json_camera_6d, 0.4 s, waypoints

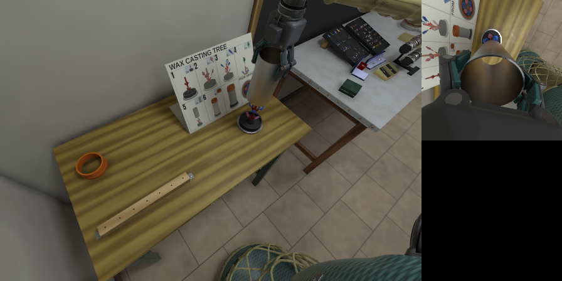R 185 -233 595, -6 53 85, 59 70 -40, 87. Base. Camera 707, 6 -53 -85
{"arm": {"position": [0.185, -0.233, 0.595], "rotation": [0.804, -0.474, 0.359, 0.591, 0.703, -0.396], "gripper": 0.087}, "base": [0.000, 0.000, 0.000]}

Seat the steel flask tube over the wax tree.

{"arm": {"position": [0.201, -0.251, 0.611], "rotation": [0.807, -0.475, 0.350, 0.587, 0.708, -0.392], "gripper": 0.080}, "base": [0.000, 0.000, 0.000]}
